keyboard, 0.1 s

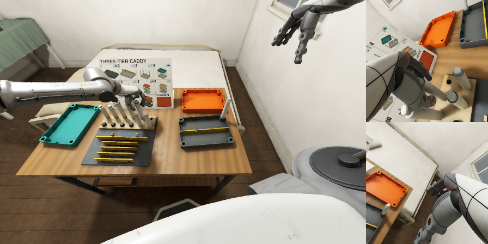R 323 181 431, 0 100 0, 1 0 100, 104, tips 9 -10 133, 25 112 135, 6 113 135, -11 113 131. L -242 500 499, 0 100 0, -71 0 -70, 34, tips 14 -25 134, 25 -76 135, 6 -76 135, -11 -44 71. Base. Head -17 52. Camera 624, 0 79 62, 100 0 0

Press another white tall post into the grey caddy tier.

L> f1 x1
